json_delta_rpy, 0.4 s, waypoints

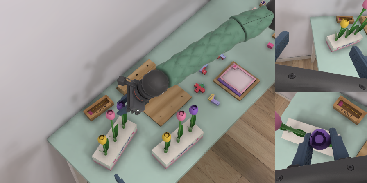R 702 349 1008, 35 47 -81, 81 -58 1, 31. L 461 579 1104, 86 -6 -50, -11 -99 -7, 110. Base. Camera 23 700 2390, 43 -27 -86, -57 -82 -3

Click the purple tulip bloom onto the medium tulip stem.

{"right": {"position": {"x": -0.7, "y": 0.2, "z": -1.2}, "rotation": {"roll": -0.2, "pitch": 0.0, "yaw": -0.7}, "grip": 0.44}, "left": {"position": {"x": -1.0, "y": -0.3, "z": 0.7}, "rotation": {"roll": 0.1, "pitch": -0.2, "yaw": 0.0}}, "base": {"forward": 0.6, "left": 0.1, "turn_left": 0.0}}
